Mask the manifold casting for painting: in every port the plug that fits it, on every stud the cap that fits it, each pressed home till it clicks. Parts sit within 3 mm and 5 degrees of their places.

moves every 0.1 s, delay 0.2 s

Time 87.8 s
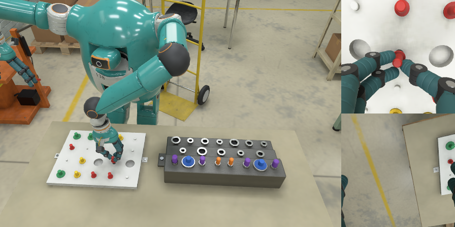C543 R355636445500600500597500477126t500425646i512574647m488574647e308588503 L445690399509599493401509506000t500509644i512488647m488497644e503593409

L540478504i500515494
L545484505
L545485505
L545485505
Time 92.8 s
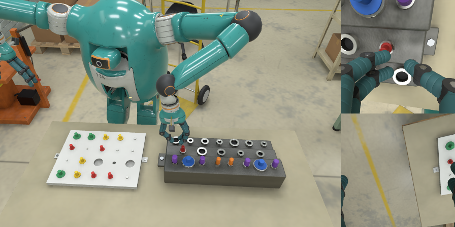C543 R355636445500600500597500477126t500425646i512574647m488574647e308588503 L499676407512599491401513506016t500517645i512483647m488486646e554583434

L447506515
L448506515
L448506515500500501500e448501474
L447506515e446501478
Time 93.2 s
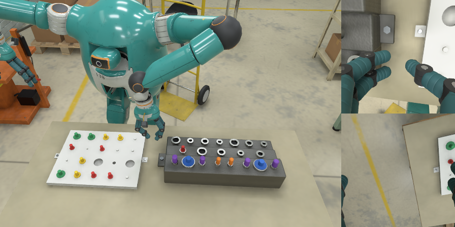C543 R355636445500600500597500477126t500425646i512574647m488574647e308588503 L476678414512599492401512506018t500518645i512483647m488484647e533582420

L447505514500500502500e446503483
L447506515
L448505515
L448506515501500501500
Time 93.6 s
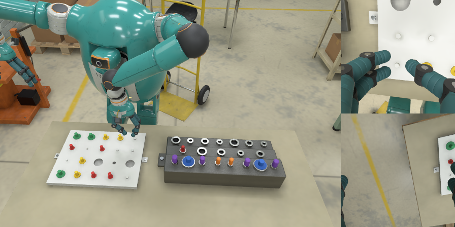C543 R355636445500600500597500477126t500425646i512574647m488574647e308588503 L453681421511599492401511506018t500518645i512483647m488484647e509584412

L448506515e449510498
L447506515e448509502
L449506514500500502500e452510506
L456505513
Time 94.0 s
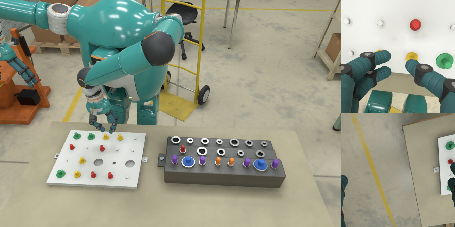C543 R355636445500600500597500477126t500425646i512574647m488574647e308588503 L430683428511599493401511506018t500518645i512483647m488484647e485588411

L465504510
L481503506
L494500501
hold
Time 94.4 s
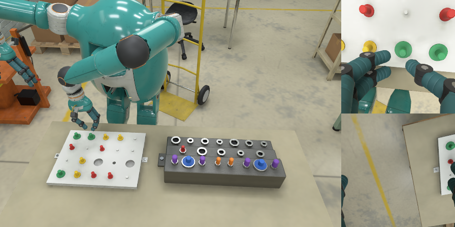C543 R355636445500600500597500477126t500425646i512574647m488574647e308588503 L415685432509599493401510506018t500518645i512483647m488484647e472592414

hold
L501510500
L501520501
L501521501
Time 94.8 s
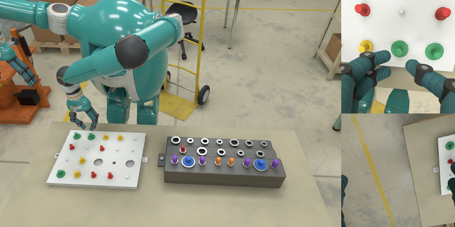C543 R355636445500600500597500477126t500425646i512574647m488574647e308588503 L415686432509599493401509506018t500518645i512483647m488484647e471593414

L500517500t500496500i500504500m500504500
L500513500t500495500i500505500m500505500
L500509500i500505500m500505500
L500505500t500495500i500505500m500505500
